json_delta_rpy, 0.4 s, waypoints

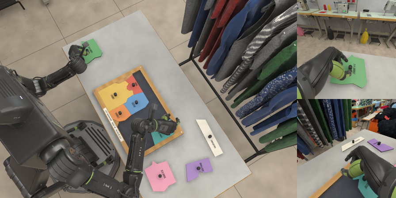R 518 -317 76, 61 23 -76, 34 -94 0, 16, tips 15 25 125, 16 69 126, 6 43 74, -10 41 66, -21 40 59. L 428 290 55, 58 16 -80, 26 -97 0, 17, tips 15 -24 124, 15 -69 125, 6 -43 74, -10 -40 66, -21 -39 59. Base. Camera 212 -477 1336, 21 24 -95, 74 -67 0

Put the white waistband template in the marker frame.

{"right": {"position": {"x": 29.7, "y": -72.1, "z": 0.1}, "rotation": {"roll": -0.3, "pitch": 0.0, "yaw": -26.2}, "thumb": {"thumb_x": 0.2, "thumb_y": 0.0, "thumb_z": 0.0}, "index": {"index_x": -0.1, "index_y": 0.2, "index_z": 0.0}, "middle": {"middle_x": 0.0, "middle_y": 0.1, "middle_z": -0.5}, "ring": {"ring_x": -0.1, "ring_y": -0.2, "ring_z": -0.5}, "little": {"little_x": 0.3, "little_y": -0.1, "little_z": 0.0}}, "left": {"position": {"x": 0.0, "y": -0.1, "z": 0.0}, "rotation": {"roll": -0.1, "pitch": 0.1, "yaw": -0.1}, "grip": 0.17, "thumb": {"thumb_x": 0.1, "thumb_y": 0.1, "thumb_z": 0.0}, "index": {"index_x": -0.2, "index_y": 0.2, "index_z": 0.0}, "middle": {"middle_x": -0.1, "middle_y": 0.0, "middle_z": 0.1}, "ring": {"ring_x": -0.1, "ring_y": -0.7, "ring_z": -0.7}, "little": {"little_x": 0.0, "little_y": -0.1, "little_z": -0.2}}, "base": {"forward": 0.0, "left": -0.2, "turn_left": 0.0}}
